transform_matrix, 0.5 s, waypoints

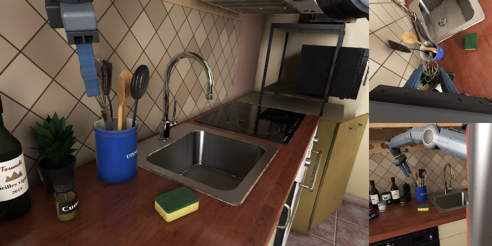R 543 653 433, 42 -15 -89, -90 3 -43, 50. Camera 7 725 527, 82 -46 -32, -47 -88 6
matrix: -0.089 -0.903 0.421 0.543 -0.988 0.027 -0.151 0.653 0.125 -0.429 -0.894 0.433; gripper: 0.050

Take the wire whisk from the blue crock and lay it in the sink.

matrix: -0.042 -0.783 0.620 0.481 -0.980 -0.089 -0.179 0.672 0.196 -0.615 -0.764 0.461; gripper: 0.041
